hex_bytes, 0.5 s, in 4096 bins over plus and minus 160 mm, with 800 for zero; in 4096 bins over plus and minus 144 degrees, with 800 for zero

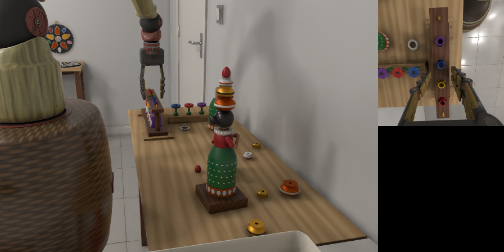R -145 320 1285, -1 100 0, -98 -1 -22, 58. Camera 450, 0 34 94, 100 -1 0

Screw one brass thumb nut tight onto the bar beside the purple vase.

AC96A660F8017FE860A25
